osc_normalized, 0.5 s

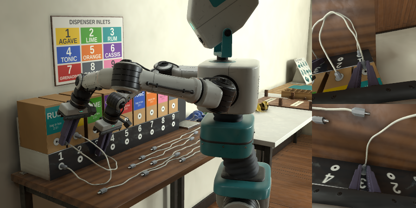R 584 -3 903, 37 -14 -92, 34 94 -1, 16. L 634 205 1010, 43 -7 -90, 34 93 9, 16. Base. Camera -105 1463 1451, 28 -94 -21, -96 -28 -1

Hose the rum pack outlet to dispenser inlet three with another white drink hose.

[-0.085, 0.032, -0.018, 0.005, 0.054, 0.001, 1.00, 0.000, 0.000, 0.000, 0.000, 0.000, 0.000, 1.00, 0.003, 0.000, -0.001]
